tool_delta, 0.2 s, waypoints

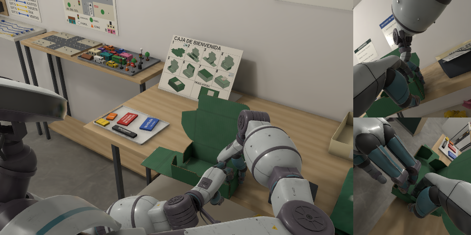R 208 867 980, 33 94 -13, -80 35 50, 7, tips 22 48 151, 30 75 154, 6 76 153. L 150 832 905, 40 72 57, -33 70 -64, 62, tips 22 -17 153, 30 -98 154, 6 -99 154. Base. Camera 898, -1 52 85, 100 1 0

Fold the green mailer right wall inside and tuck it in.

R500500502500500500493t502517494i499486495m500494497 L499506506500500500501t500500500i500500500m500500500 B500500500
